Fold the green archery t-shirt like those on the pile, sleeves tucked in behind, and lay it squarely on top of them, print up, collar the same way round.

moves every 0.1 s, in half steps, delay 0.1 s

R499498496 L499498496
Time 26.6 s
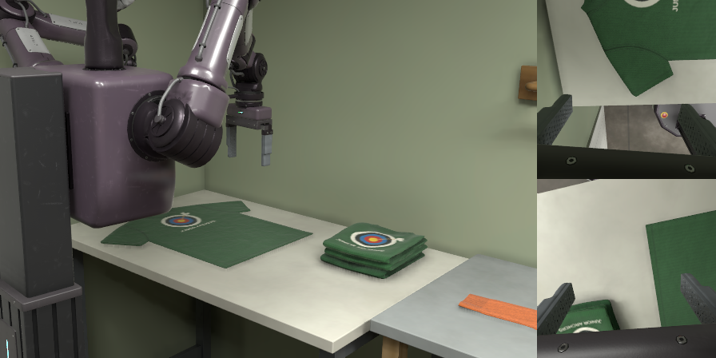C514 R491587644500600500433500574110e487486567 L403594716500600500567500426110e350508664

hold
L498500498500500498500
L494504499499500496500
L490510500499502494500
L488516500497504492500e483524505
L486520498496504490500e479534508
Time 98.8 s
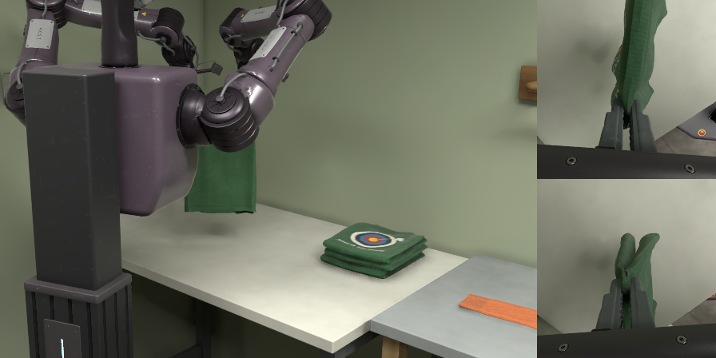C514 R494580693499599514506514401007e522502612 L459579692517597515506514401006e374501669

R544496491504516500500 L544494509504516500500
R534496493503512501500 L535496508504514500500
R528496495502510499500 L526498507504510500500
R518498497502508499500 L519498503502506499500
R511498496 L511498502502504499500
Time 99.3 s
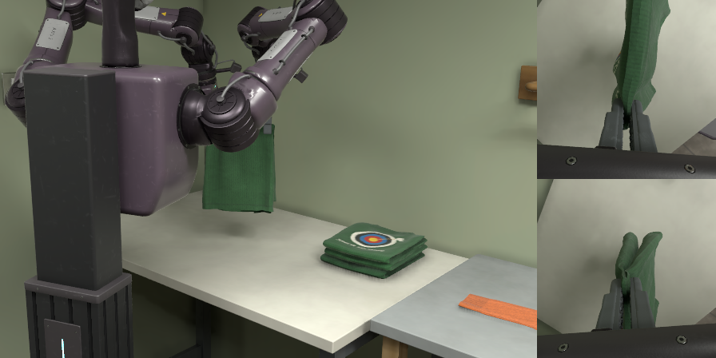C514 R504579692501599517494517402007e527504608 L469579694518597516494517402006e383500668

hold
L499498498
R497498499
L497498499500502500500
hold
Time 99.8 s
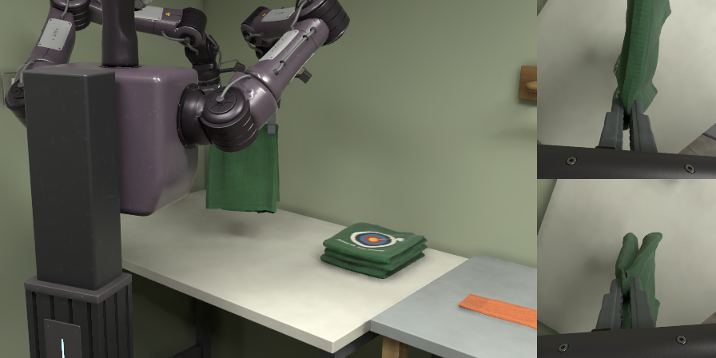C514 R506579692501599517493517402007e528504608 L471579695519597516493518402006e384500668

hold
hold
L499498496
R496498500 L497498497
hold
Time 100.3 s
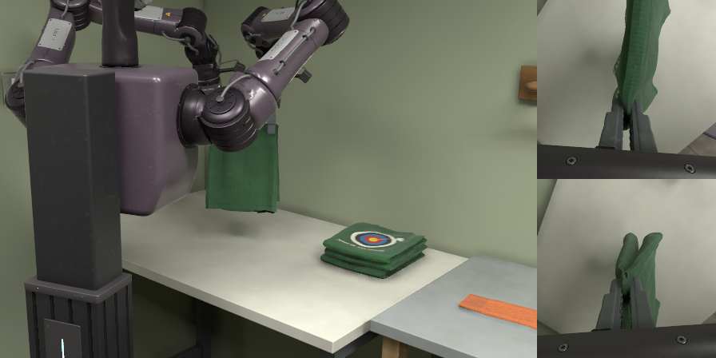C514 R505579692501599517493517402007e528504608 L471579695518597516493518402006e384500668

L497498497
R497498497 L497498497
hold
hold
hold
hold
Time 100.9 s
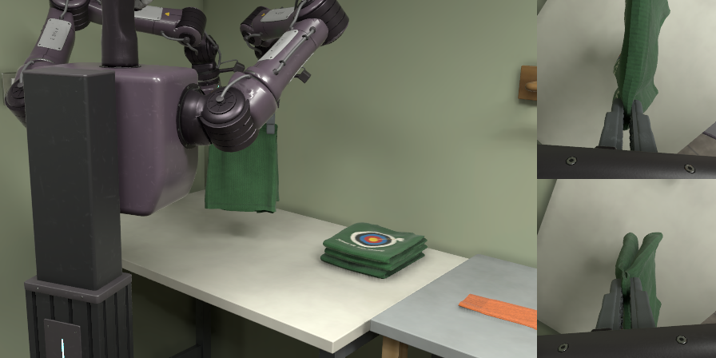C514 R505579692501599517493517402007e528504608 L470579694518597516493518402006e384500668

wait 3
B500500498
B502499490
B505498476
B508496463
B511495451
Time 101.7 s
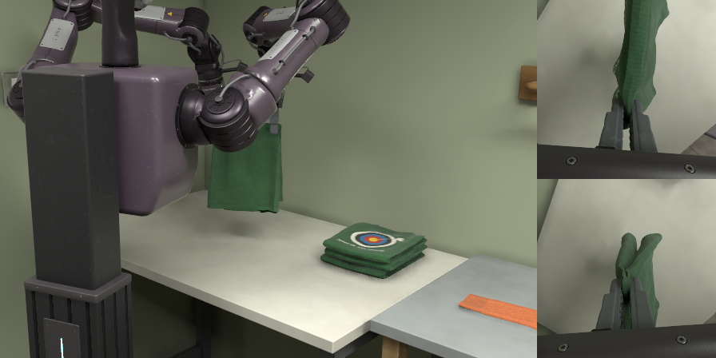C514 R511579689502599517489517402007e531504603 L476578693520597515488518402006e392500672

B513494441
B514493433
L500498496500500500500 B515492429
B516492427
B515492428
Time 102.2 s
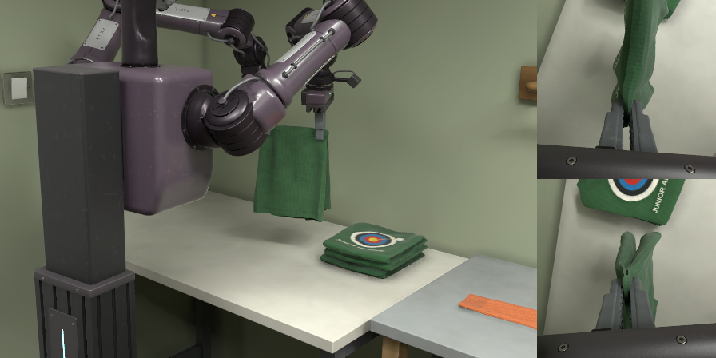C514 R543579670506599516465517408007e541504580 L511579682522597510465517408006e424500682

B514493431
L496498498 B513493437
B512494446
B510496457
B507497469
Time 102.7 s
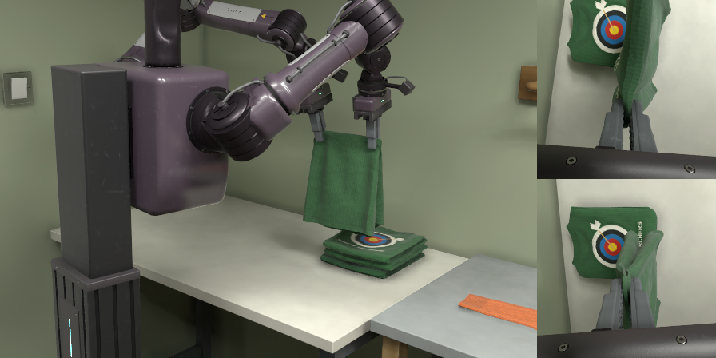C514 R569579643509599514444517419007e546504558 L540579663524597505444518419006e454500684

B504498481
hold
hold
hold
R497498500500502500500
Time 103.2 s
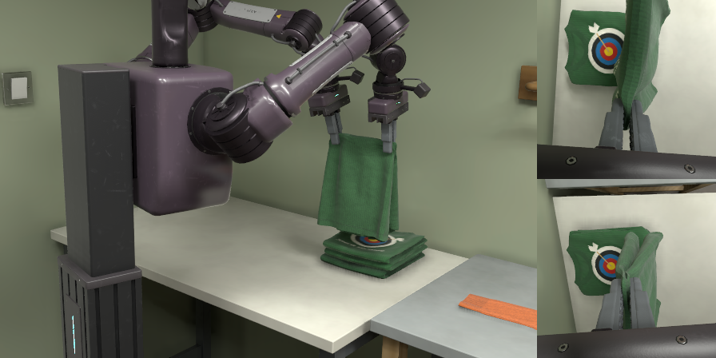C514 R573579637510599514441517421007e546504555 L545579659524597503440518422006e458500684

R500500500
hold
hold
hold
hold
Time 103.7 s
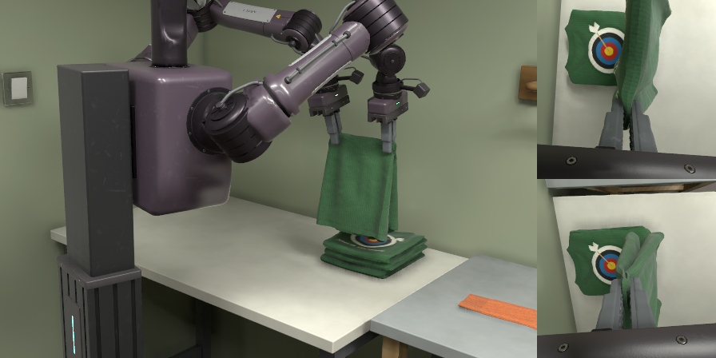C514 R573579638510599514440517422007e546504555 L545579659524597503440517422006e458500684

hold
hold
hold
hold
hold
hold
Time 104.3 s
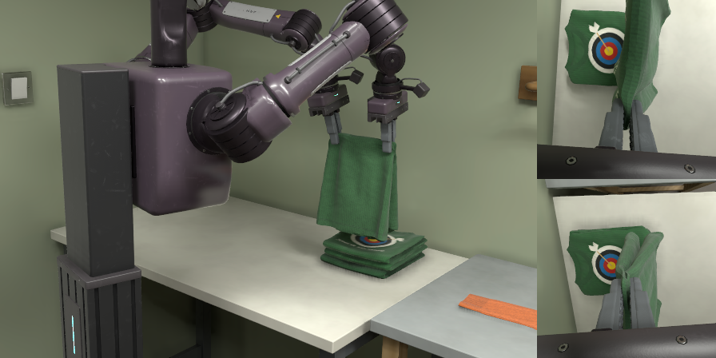C514 R573579638510599514440517422007e546504555 L545579659524597503440518422006e458500684

hold
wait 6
R499498502 L499498502
R500498503501500498500 L500500503501500498500
R501500506 L501500506
R503500510504500498500 L501498508504500498500
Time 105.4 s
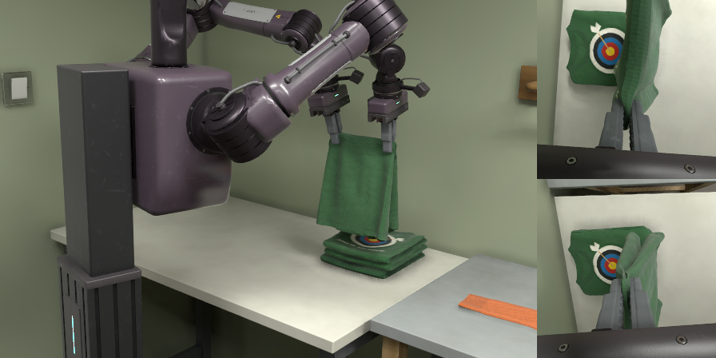C514 R573579638511598514440518422007e546504556 L546579659525597504441518422006e458501684

R506498512505500496500 L506498512505500496500
R508498513505502496500 L508500513505502496500
R508500516506502495500 L508500516506502495500
R511500520506500495500 L511498520507500493500
R514500522509500494500 L513498524509500494500
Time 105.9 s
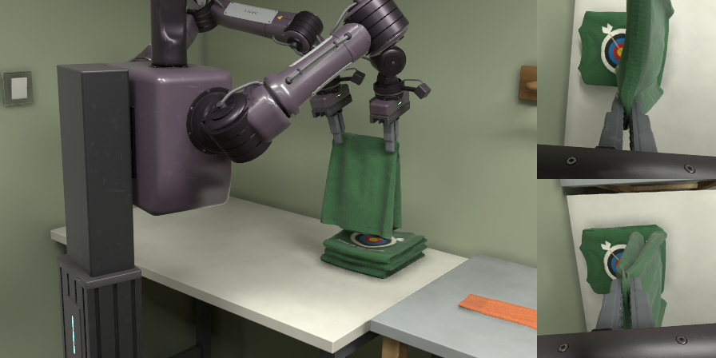C514 R576579643515597519441524423007e547505557 L549579664529595509441525423006e459501684

R514500525510500493500 L513500526509500494500
R517500527510500493500 L516500526510500493500
R518500530510500493500 L518500530510500493500
R520500531510500493500 L520502531511500491500
R518500533511500491500 L520502531511500491500
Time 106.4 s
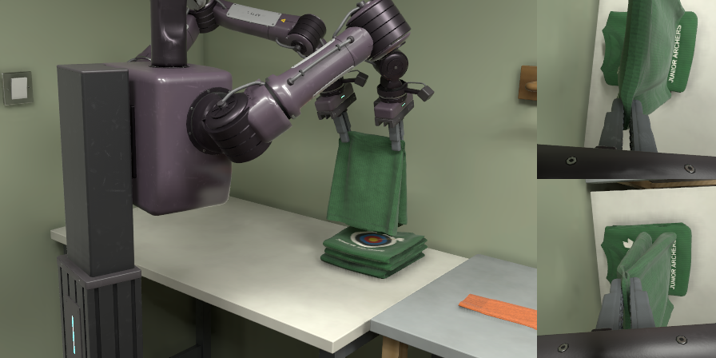C514 R582580651521594528443535425007e548507559 L554580672535592518444536426006e460501684

R518500533511500491500 L520500531511500491500e509500494
R520500531511500491500 L518500530511498491500e509500494
R521500529511500491500 L518500530511498491500e510506497
R518502530513500492500 L520502531511500491500e511508498
R520500531513500492500 L520502531511500491500
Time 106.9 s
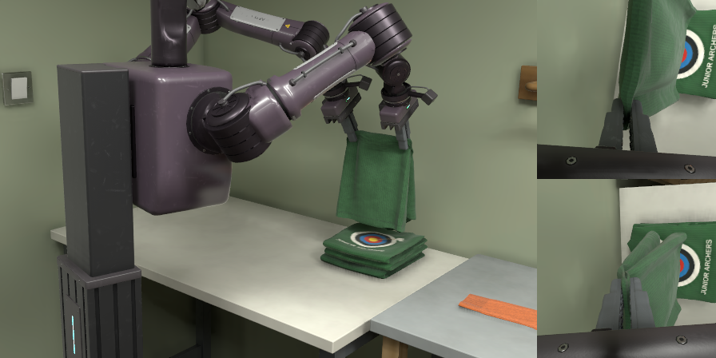C514 R588581660528588537447547429007e550510561 L560580681542587527448548429006e461501683

R520500531511500491500 L520500531511500491500
R520502531511498491500 L520500531511500491500
R520500531511500491500 L518500530510500493500
R521500529511500491500e501510520 L519502528510500493500
R521502529510500493500 L521502529511500491500
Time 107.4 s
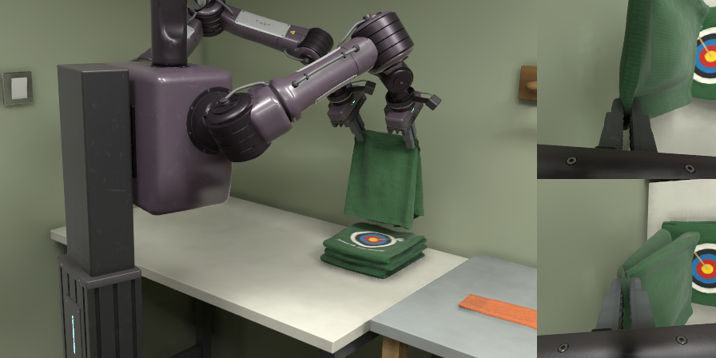C514 R594581669534582546451558434007e551513564 L567581689548580536452558434006e464503683

R521500529510500493500 L520502531511500491500
R520502531511500491500 L520502531510500493500
R521504529511500491500 L519504528510500493500
R519504528511500491500 L520504527511500491500e516526512
R517504527513500492500 L517504527511500491500e513534519
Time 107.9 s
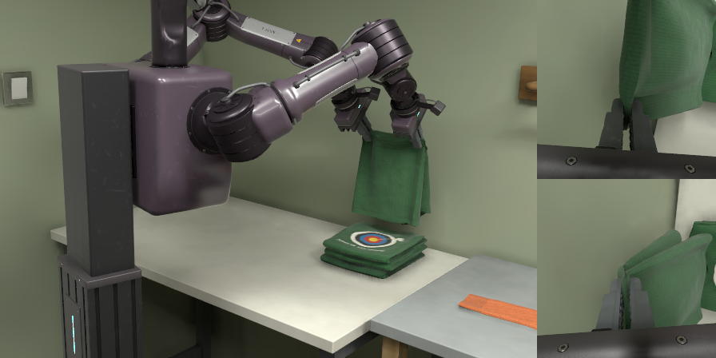C514 R601583677540574554456567440006e552517568 L573583697553573543456567440006e467507684

R517504527512500494500 L515506528510500493500e513536519
R515506523510500493500 L514506525510500493500
R514506522509500491500 L514506522510500493500
R513508516507500493500 L513506516509500494500
R510506514508500496500 L510508514506500495500e511524508
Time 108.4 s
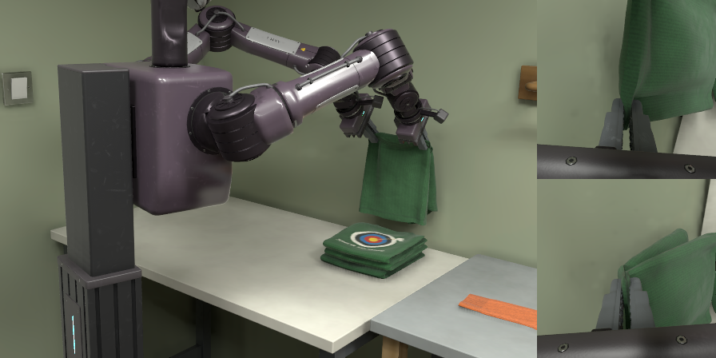C514 R606585684545567560460574446006e553522571 L578585704558565549460575447006e469513687

R506508512508500496500 L506510512506500495500e508528513
R506508512506500495500 L506508512506500495500e509524509
R503506510505500496500 L506506509e509520504
R504504505504500498500 L503504507504500498500e507512500
R502502504504500498500 L500502503
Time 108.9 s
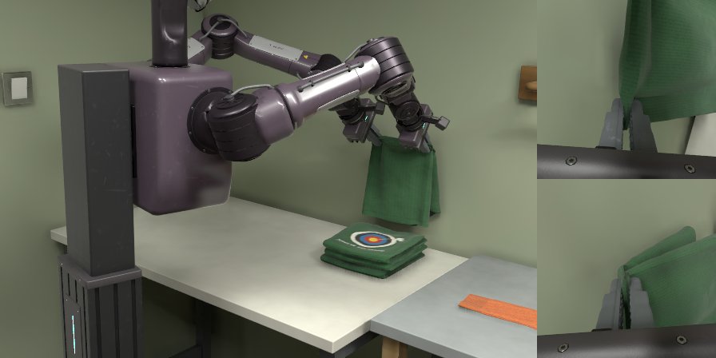C514 R608587687546562563463578450006e554525573 L580588707559561552463578450006e470517689

R502500501 L500500500502500497500
R498500499501500498500
hold
hold
hold
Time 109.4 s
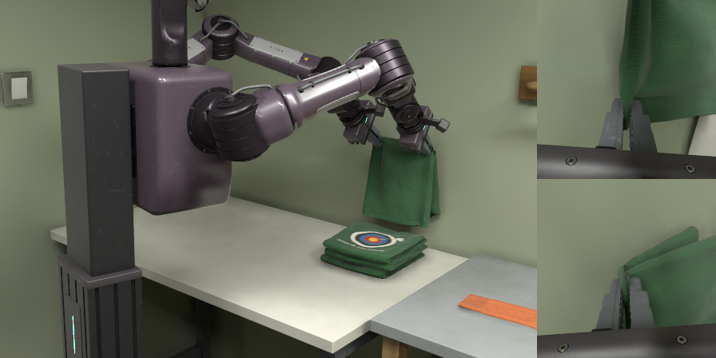C514 R608588687547562563463579451006e554525573 L580588708560560552464579450006e470518689

hold
hold
R500496497
hold
hold
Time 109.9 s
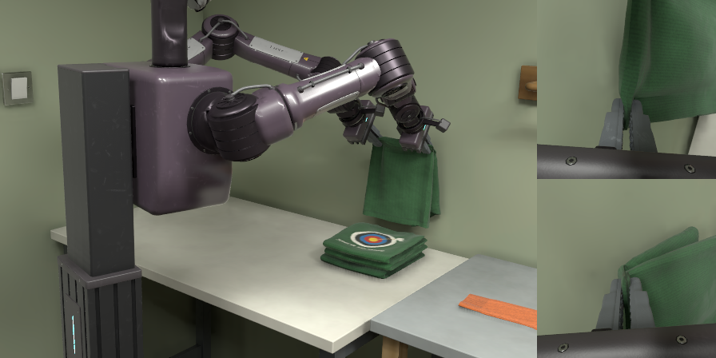C514 R609588687547562563463579451006e554525573 L580588708560560552464579450006e470518689

hold
hold
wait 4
R498502499 L498502499
R497506498 L498506499
R497510498 L497510498
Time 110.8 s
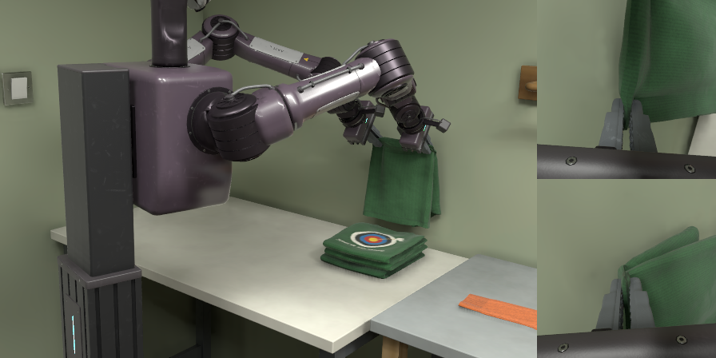C514 R609589687547562563463579451006e554526573 L580589708560560552464579450006e471518689

R496514495 L495512497
R495518494 L492518494
R491520491 L491520491
R488520486 L489520487
R486516482 L486518482
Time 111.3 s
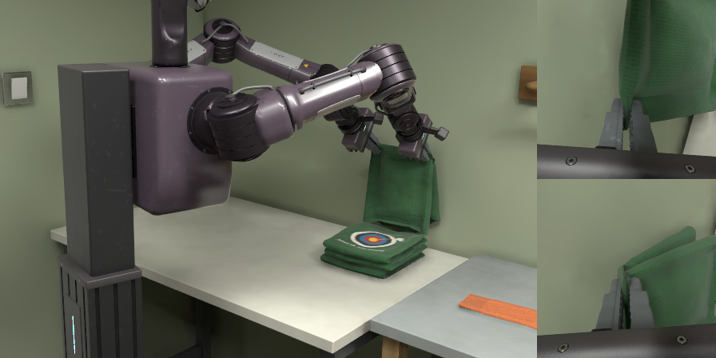C514 R607594686547562563463579451006e555527571 L579594706560560552464579450006e471520690

R483516478 L483516478
R482514477e510516483 L482514477
R482514477e511518481 L482516477
R483516478 L483516478
R485518480 L483518478
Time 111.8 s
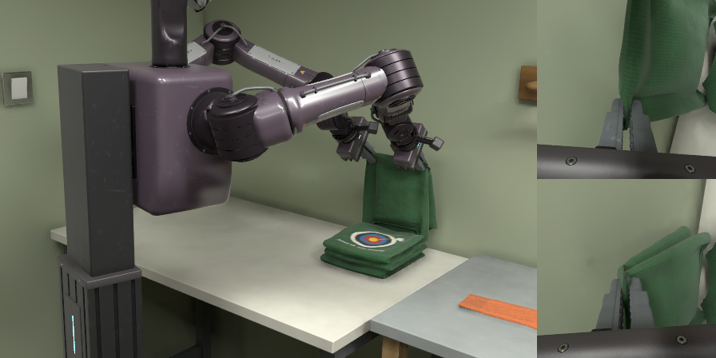C514 R603599680547561563463579451006e558530565 L575599700560560552464579450006e471521690

R484518481 L482518480
R482516480 L484518481e507504493
R482516480 L484516481
R485516480501500498500 L485516480
R485518480 L482518480
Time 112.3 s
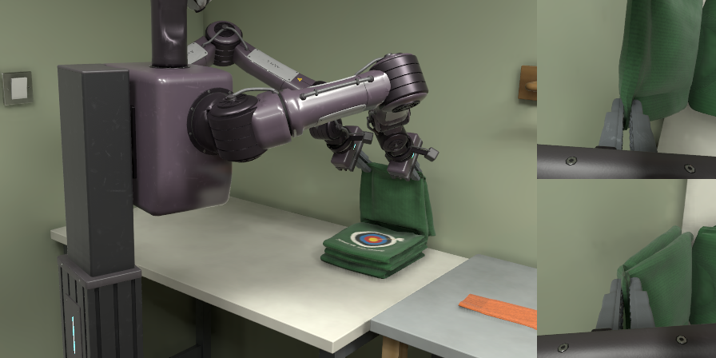C514 R599604675547561564464579451006e559531560 L571604695560560552464579451006e473522689

R485518480 L484518481503500500500
R484518481 L484516481
R484518481 L482518480
R482518480503500500500e502502494 L484518481
R482518480e503506492 L484518481
